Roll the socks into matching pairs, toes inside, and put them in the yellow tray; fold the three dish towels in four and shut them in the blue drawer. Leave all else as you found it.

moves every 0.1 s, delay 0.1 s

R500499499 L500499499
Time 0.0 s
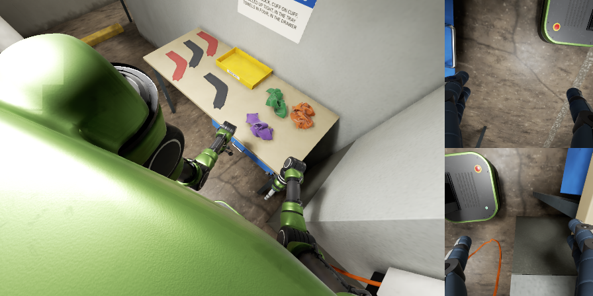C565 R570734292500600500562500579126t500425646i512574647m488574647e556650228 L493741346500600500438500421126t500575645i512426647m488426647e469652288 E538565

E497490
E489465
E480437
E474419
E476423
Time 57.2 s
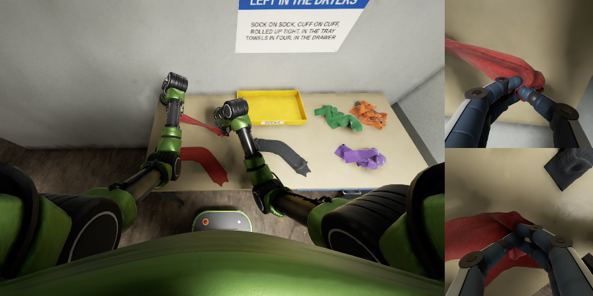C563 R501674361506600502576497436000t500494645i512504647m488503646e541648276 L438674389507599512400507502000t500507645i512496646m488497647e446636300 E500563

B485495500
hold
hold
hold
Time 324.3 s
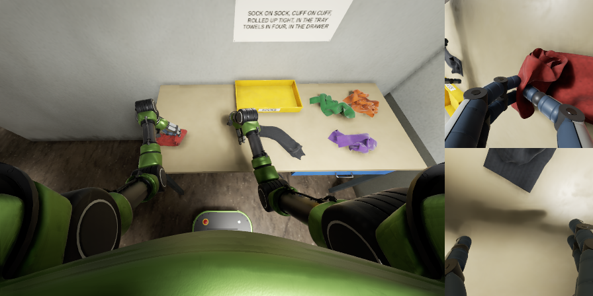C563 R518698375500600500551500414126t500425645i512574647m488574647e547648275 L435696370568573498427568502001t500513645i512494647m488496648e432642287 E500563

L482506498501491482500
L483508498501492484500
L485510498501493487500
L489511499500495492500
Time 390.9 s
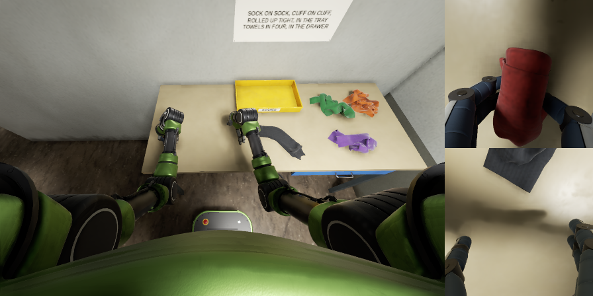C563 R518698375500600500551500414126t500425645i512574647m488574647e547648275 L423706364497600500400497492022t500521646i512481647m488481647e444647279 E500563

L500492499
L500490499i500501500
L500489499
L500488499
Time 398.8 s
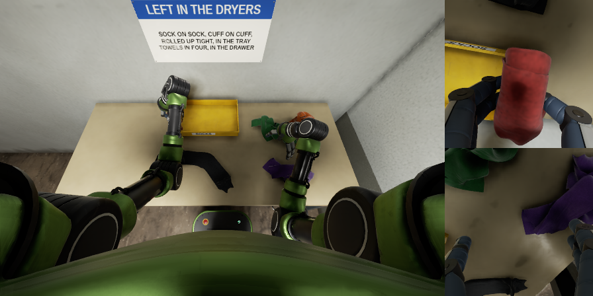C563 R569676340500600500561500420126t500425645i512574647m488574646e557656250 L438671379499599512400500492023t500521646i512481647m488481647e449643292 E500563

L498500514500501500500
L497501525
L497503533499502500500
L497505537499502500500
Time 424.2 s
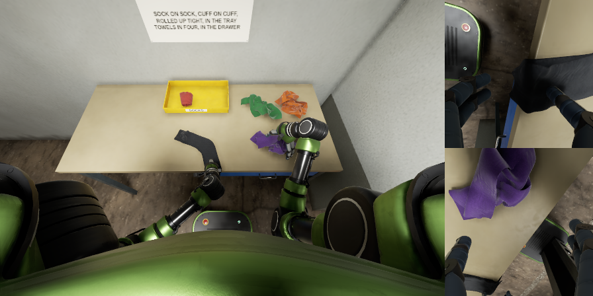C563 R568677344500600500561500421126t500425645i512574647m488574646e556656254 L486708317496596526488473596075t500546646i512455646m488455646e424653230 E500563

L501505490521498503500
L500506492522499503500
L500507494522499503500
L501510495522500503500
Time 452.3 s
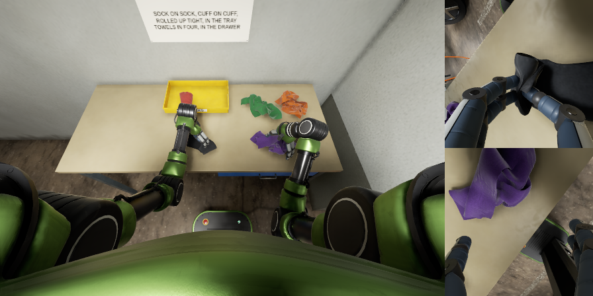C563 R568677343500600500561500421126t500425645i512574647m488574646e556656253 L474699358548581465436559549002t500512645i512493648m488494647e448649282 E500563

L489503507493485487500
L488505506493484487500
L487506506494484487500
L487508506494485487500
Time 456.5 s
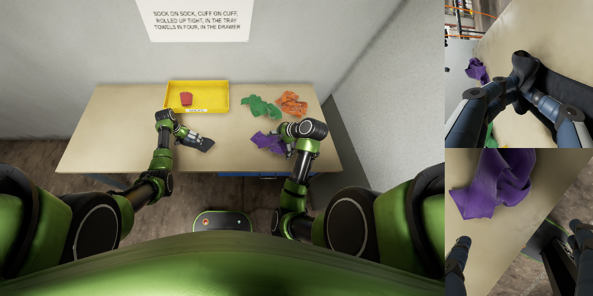C563 R568677343500600500561500421126t500425645i512574647m488574646e556656253 L466704363581554479448584514001t500512644i512493648m488493647e439647287 E500563

L501499499505501519500t500502499i500495498m500494498
L501500499506501522500t500515501i500483499m500483499
L501500500507502522500t500519502i500480500m500480500
L501500499507502523500t500518501i500481500m500481500
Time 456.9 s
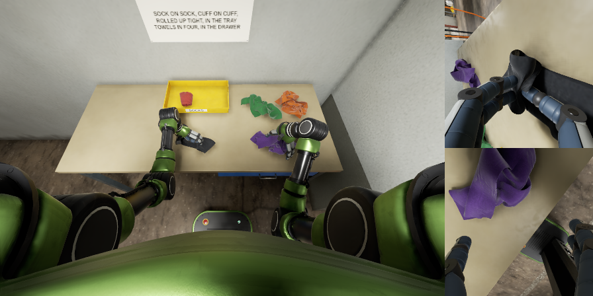C563 R568677343500600500561500421126t500425645i512574647m488574646e556656253 L466704363571567480435574518010t500515644i512488646m488488646e442648285 E500563

L501500499507501522500t500508500i500490500m500490500
L501499499507501523500t500502500i500497500m500497500
L501500499507501523500t500499500
L501500499507501523500
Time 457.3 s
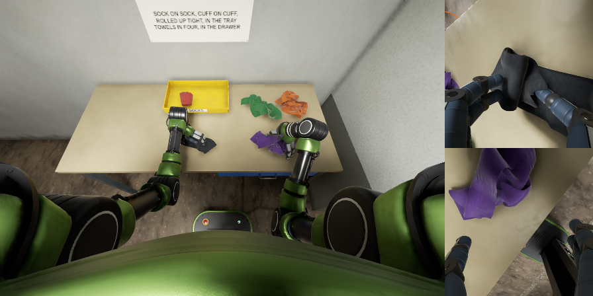C563 R568677343500600500561500421126t500425645i512574647m488574646e556656253 L466705363553584485420555524042t500531645i512471646m488471646e446650281 E500563

L501500500507501523500t500499500
L500500500507502523500
L500500499507502523500
L500500499507502523500
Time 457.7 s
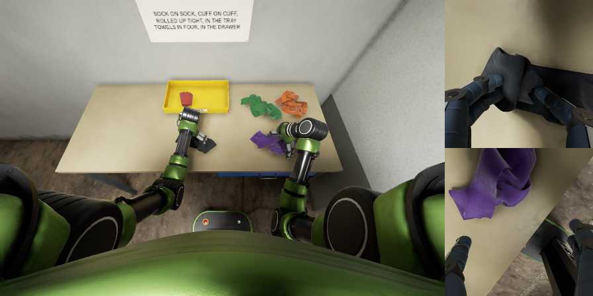C563 R568677343500600500561500421126t500425645i512574647m488574646e556656253 L466706364527596491409529529041t500530645i512472647m488472646e451651278 E500563

L500500499506501518500
L499499500505501512500
L498499500503501508500
L498499500502502505500
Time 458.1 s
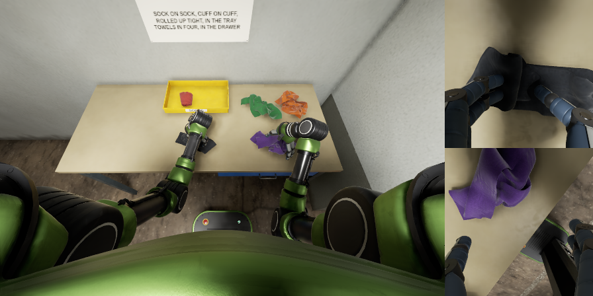C563 R568677343500600500561500421126t500425645i512574647m488574646e556656253 L465706364510599497405510531041t500530645i512472647m488472646e453651277 E500563

L497499500502502505500
L497499500502502504500
L497499500502501504500
L498499500501501504500
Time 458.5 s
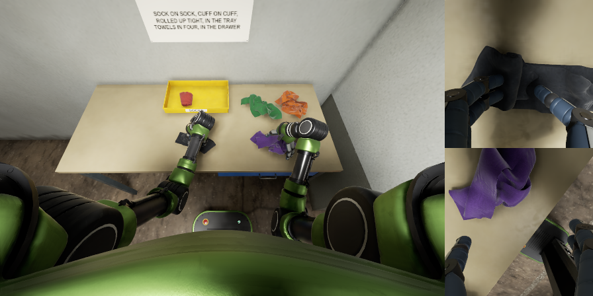C563 R568677343500600500561500421126t500425645i512574647m488574646e556656253 L464706364504600499406504533041t500530645i512472647m488472647e453651276 E500563

L498499500501501505500
L498499500501501504500
L498499500501501503500
hold
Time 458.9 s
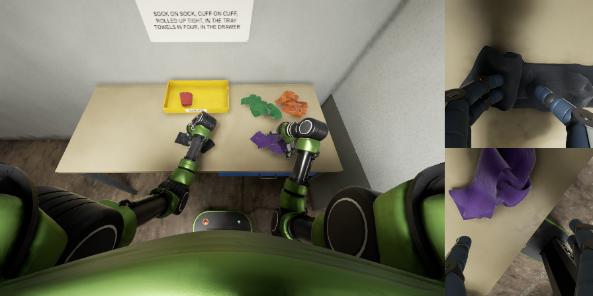C563 R568677343500600500561500421126t500425645i512574647m488574646e556656254 L464705364499600500406500534041t500530645i512472647m488472647e454651276 E500563

hold
hold
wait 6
L500495499t500498500i500502500m500501500
L499491499t500495500i500505500m500505500
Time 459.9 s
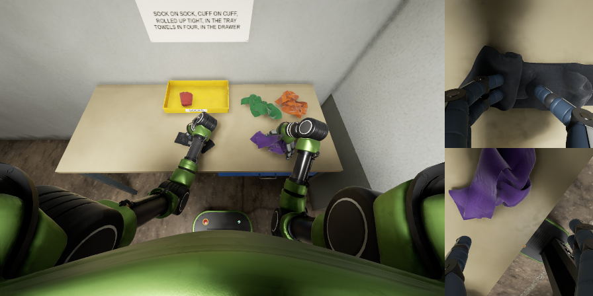C563 R568677343500600500561500421126t500425645i512574647m488574646e556656254 L463705364498600500406498535041t500529645i512472647m488472647e454651276 E500563

L499486500500500499500i500505500
L497484500t500495500i500505500m500505500
L494486502500500498500t500495500i500505500m500505500
L489491504499500498500t500499500i500501500m500501500
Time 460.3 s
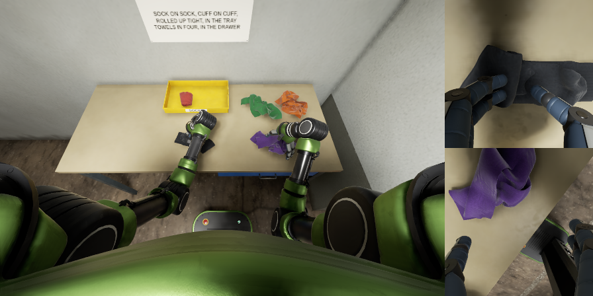C563 R568677343500600500561500421126t500425645i512574647m488574646e556656253 L463701365499600500406499535030t500524645i512477647m488477646e454651276 E500563

L481497508499500497500t500494498i500505499m500505499
L475501511499500497500t500498500i500502500m500502500
L473504511499500497500t500493499i500505499m500505499
L475507510499500497500t500489496i500509497m500509497
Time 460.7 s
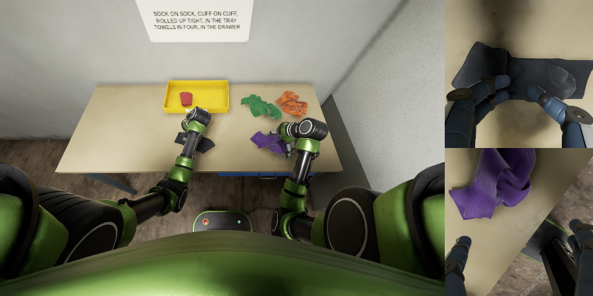C563 R568677343500600500561500421126t500425645i512574647m488574646e556656254 L458700367502600499406502535022t500520645i512481646m488480646e452651278 E500563

L479511508t500501501i500500501m500500501
L483515506i500497501
L489517504m500495502
L493517502
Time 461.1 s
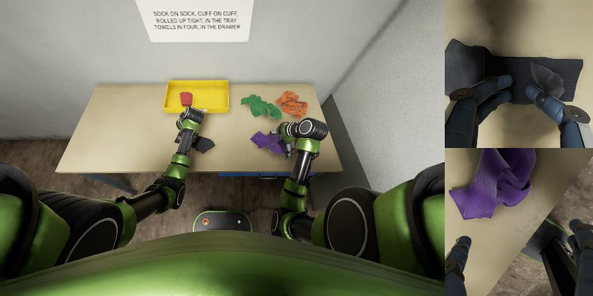C563 R568677343500600500561500421126t500425645i512574647m488574646e556656253 L451704370504600498406504534019t500518645i512482646m488482647e450650280 E500563

L496514501m500499500
L498511500t500501500
L499508499
L500505499
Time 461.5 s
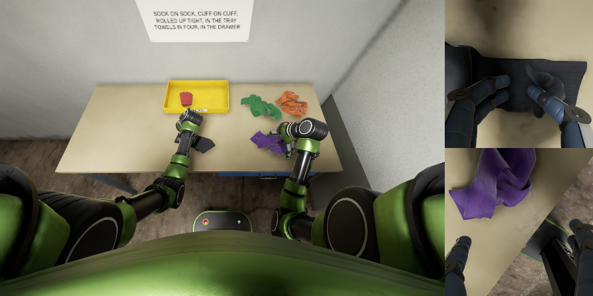C563 R568677343500600500561500421126t500425645i512574647m488574646e556656253 L450709371504600498406504534022t500520646i512480647m488481647e450650280 E500563

hold
hold
hold
L500501499t500495500i500505500m500505500
hold
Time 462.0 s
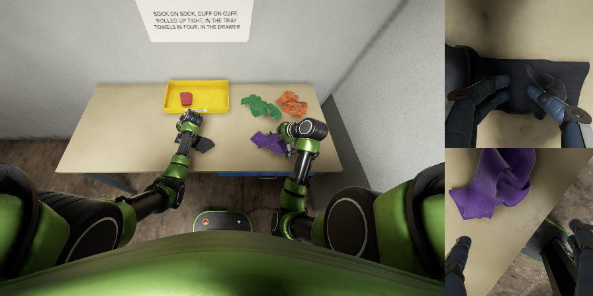C563 R568677343500600500561500421126t500425645i512574647m488574646e556656254 L450709371504600499406504534022t500520645i512481647m488481647e450650280 E500563

L501501499t500495500i500505500m500505500
Lt500495500i500505500m500506500
L501501498t500495500i500505500m500506500
L501501498500500499500t500495500i500505500m500506500
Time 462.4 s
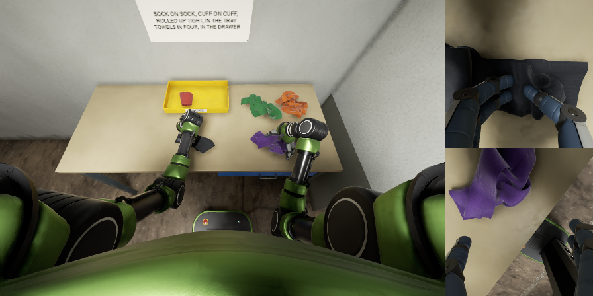C563 R568677343500600500561500421126t500425645i512574647m488574646e556656254 L450710371504600499406504534010t500514645i512486647m488486647e450650280 E500563

L502501498t500495500i500505500m500506500
L502501498499500498500t500495500i500506500m500506499
L502501498499500498500t500495500i500506500m500507499
L502501498499500498500t500495500i500506500m500507499
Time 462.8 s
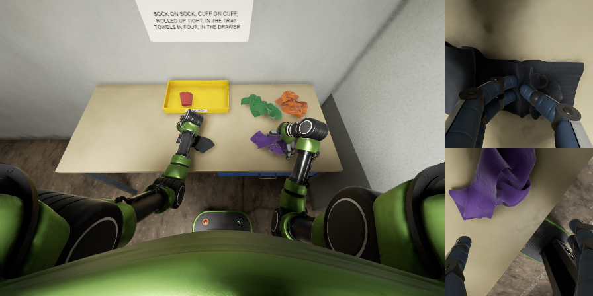C563 R568677343500600500561500421126t500425645i512574647m488574646e556656254 L451710370505600498406505534001t500509646i512491647m488491647e450650280 E500563

L502501498499500498500t500499499i500507499m500507499
L502501498499500498500i500508499m500507499
L501502498499500498500t500489495i500509496m500509496
Lt500480490i500514492m500514492
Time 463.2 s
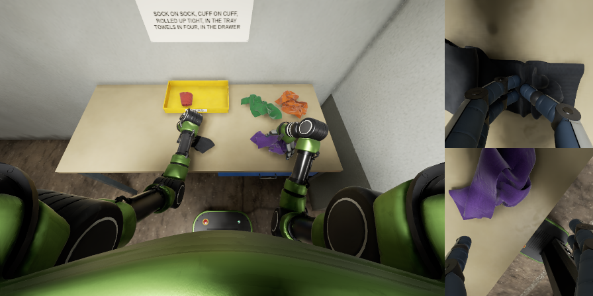C563 R568677343500600500561500421126t500425645i512574647m488574646e556656254 L452709370507600497406507534000t500511646i512495648m488495648e450650280 E500563

Lt500473486i500519489m500519489
hold
hold
L500500499501500502500
L501499498502500505500
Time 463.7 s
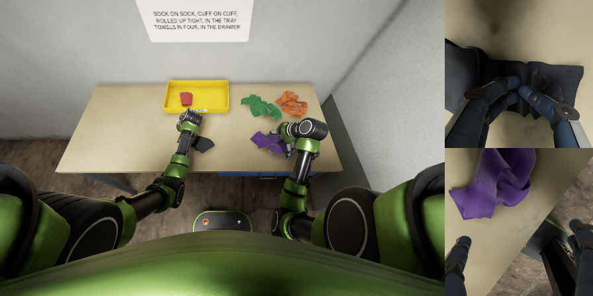C563 R568677343500600500561500421126t500425645i512574647m488574646e556656254 L452710370508600497406508534000t500508645i512495647m488495647e450650280 E500563

L502497498504500509500
L503496498505500512500
L504494497506500515500
L505493497506500517500
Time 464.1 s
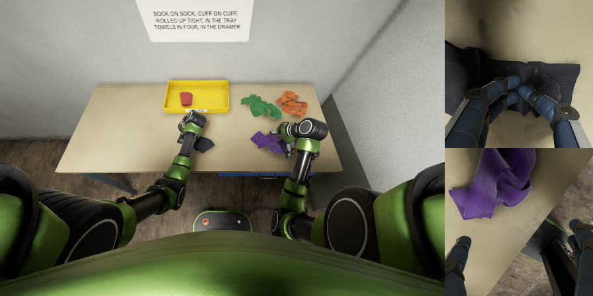C563 R568677343500600500561500421126t500425645i512574647m488574646e556656253 L452709370497600501406496534000t500508645i512495647m488495647e451650279 E500563

L506493497506500518500
L506493497507500518500
L506493497507500518500
L507493496507500518500
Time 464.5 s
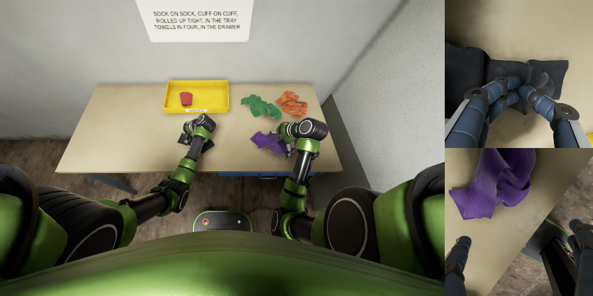C563 R568677343500600500561500421126t500425645i512574647m488574646e556656254 L453707369480598507408479534000t500507645i512495647m488495647e454651277 E500563

L507493496507500518500
L508493496507500518500
L509494496507500518500
L509494496507500518500
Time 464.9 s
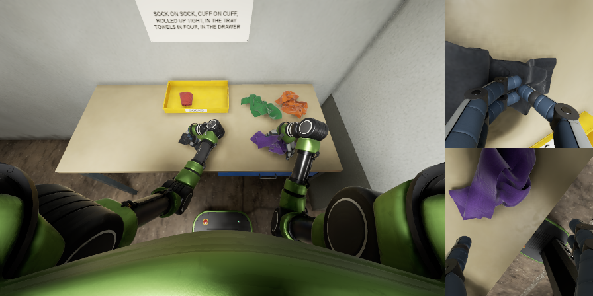C563 R568677343500600500561500421126t500425645i512574647m488574646e556656253 L455705369462591514414459531000t500507645i512495647m488495647e457650276 E500563

L509494496506500517500
L509494496506500516500
L508494496505500513500
L506496497504500511500
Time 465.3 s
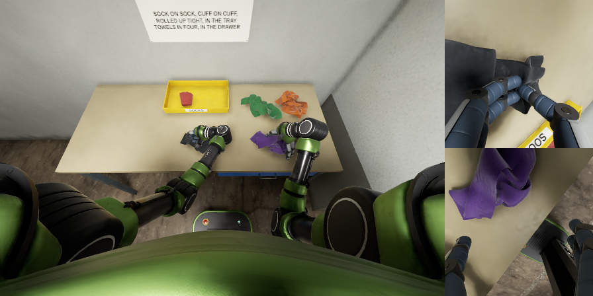C563 R568677343500600500561500421126t500425645i512574647m488574646e556656253 L458703368444580521424441528000t500507645i512495647m488495647e461649278 E500563

L503497497
hold
hold
L500499499
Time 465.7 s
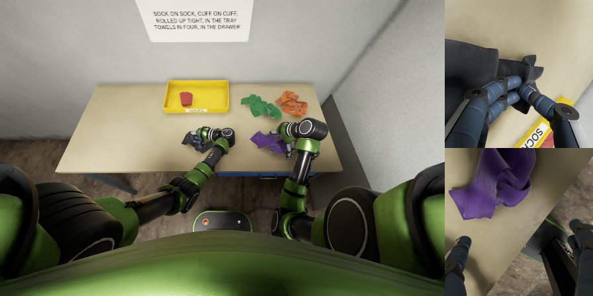C563 R567677343500600500561500421126t500425645i512574647m488574646e556656253 L459702367440577522428436526000t500507645i512495647m488495647e462649278 E500563

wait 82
L498501500499500498500
L497503500498500494500
L495506501497500490500
L494507501495500486500
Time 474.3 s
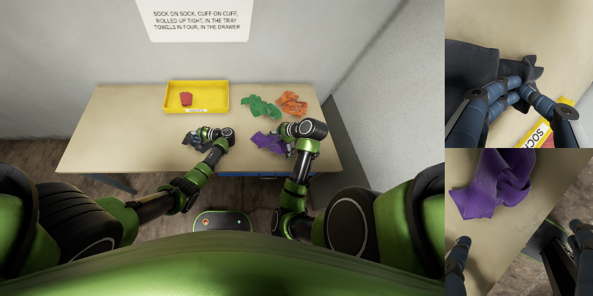C563 R568677343500600500561500421126t500425645i512574647m488574646e556656253 L459702367441578521427437527000t500507645i512495647m488495647e462649278 E500563

L493508501494500483500
L491507502493500481500
L491507502493500480500
L490505503493500480500
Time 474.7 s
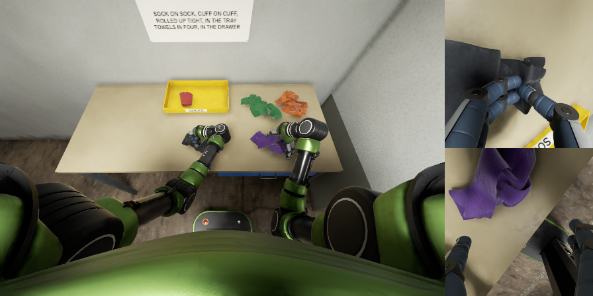C563 R568677343500600500561500421126t500425645i512574647m488574646e556656253 L457705368454588516418452530000t500507645i512495647m488495647e459650277 E500563

L490505503493500480500
L489504503493500480500
L489503503493500481500
L489502503494500482500
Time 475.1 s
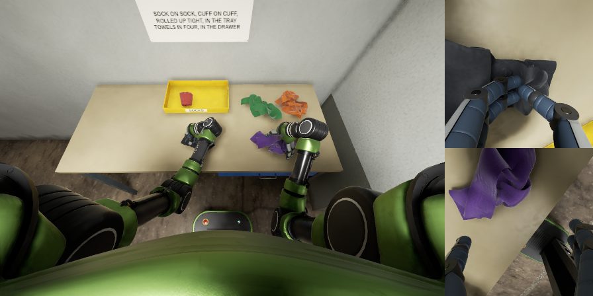C563 R568677343500600500561500421126t500425645i512574647m488574646e556656254 L455707369474596509410473533000t500507645i512494647m488495647e455650277 E500563

L491502502495501485500
L493501502496501488500
L495500501497500492500
L497499500
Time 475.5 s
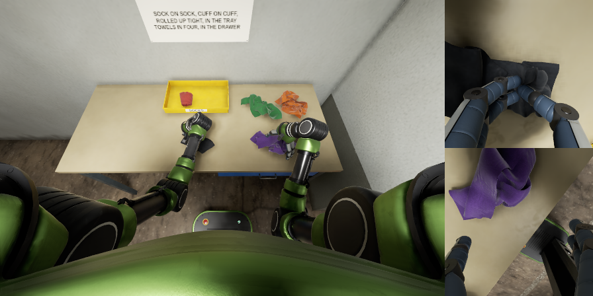C563 R568677343500600500561500421126t500425645i512574647m488574646e556656253 L453708370491600503407491535000t500507645i512494647m488495647e452650278 E500563

hold
hold
hold
L499500499t500477487i500519490m500518490
L498500500t500486492i500511493m500510494
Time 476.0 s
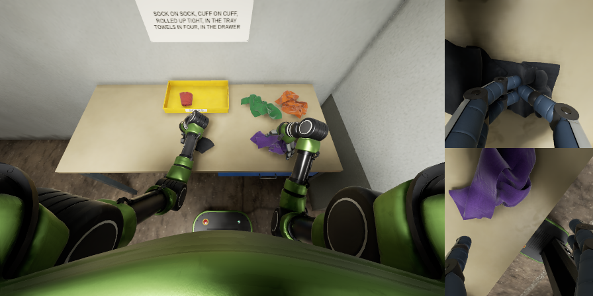C563 R568677343500600500561500421126t500425645i512574647m488574646e556656253 L452708370495600501406495534000t500507645i512494647m488495647e451650279 E500563

Lt500503498i500496498m500495498
L497500500t500515500i500485499m500484499
L497500500t500517501i500484500m500483500
L497500500t500515502i500486501m500485501
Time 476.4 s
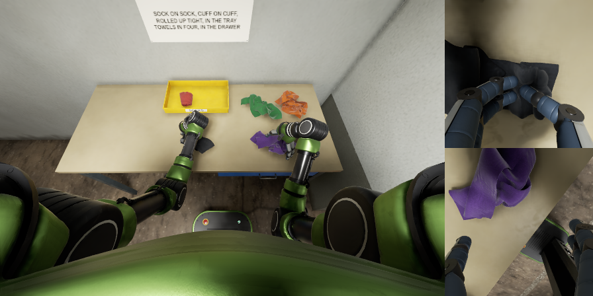C563 R568677343500600500561500421126t500425645i512574647m488574646e556656253 L451708370495600501406495534009t500514644i512487646m488488646e451650279 E500563

L497500500t500506501i500494501m500493501
Li500498500m500498500
L497500500
hold
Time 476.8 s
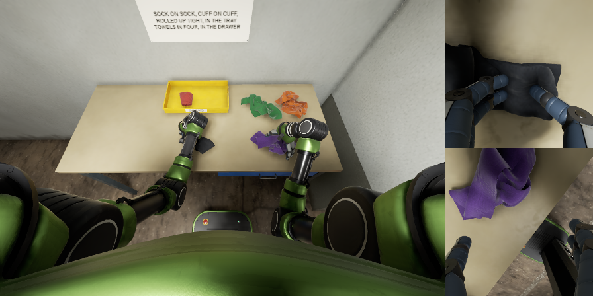C563 R568677343500600500561500421126t500425645i512574647m488574646e556656253 L451708370495600501406495534028t500523645i512478647m488478646e451650279 E500563

L497500500
hold
L497500500
hold
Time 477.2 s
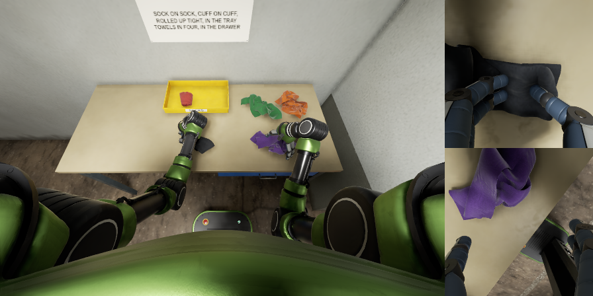C563 R568677343500600500561500421126t500425645i512574647m488574646e556656253 L450709371495600501406495534028t500523645i512478646m488478646e451650279 E500563

hold
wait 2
L500497499
L501493499
L502488498
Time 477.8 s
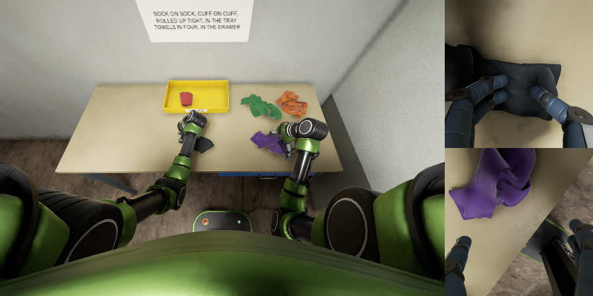C563 R568677343500600500561500421126t500425645i512574647m488574646e556656253 L450709371495600501406495534028t500523645i512478646m488478646e451650279 E500563

L504485497
L504482497
L505482497
L504484498
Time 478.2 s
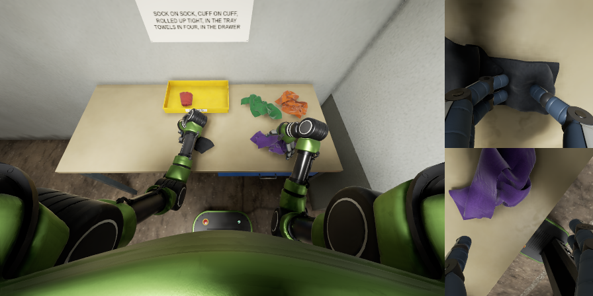C563 R568677343500600500561500421126t500425645i512574647m488574646e556656253 L451705370495600502406495534028t500523645i512478646m488478646e451650279 E500563

L503487498
hold
L501495499
hold
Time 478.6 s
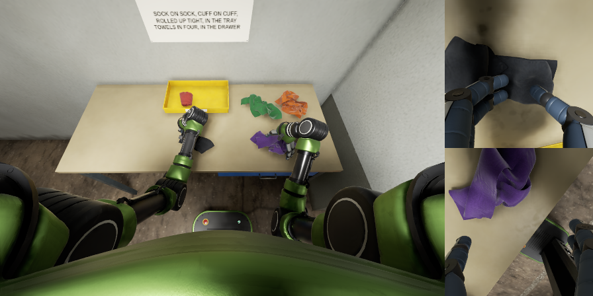C563 R568677343500600500561500421126t500425645i512574647m488574646e556656253 L452701370495600502406495534028t500523645i512478646m488478646e451650279 E500563

hold
hold
L502498497t500504500i500495500m500495500
L505496496t500509500i500491500m500490500
L510494493501500501500i500491500
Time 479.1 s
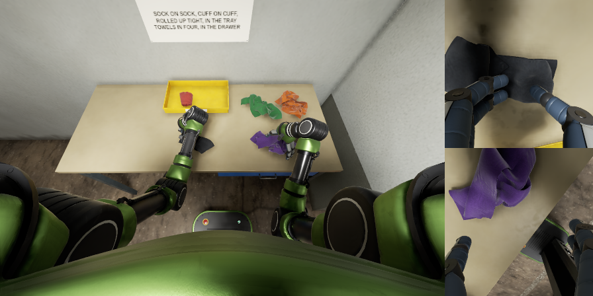C563 R568677343500600500561500421126t500425645i512574647m488574646e556656253 L452700370495600502406495534029t500524646i512477646m488477646e452650279 E500563

L514492491t500506500
L518492489501500502500
L519493488501500502500
L520494488501502502500
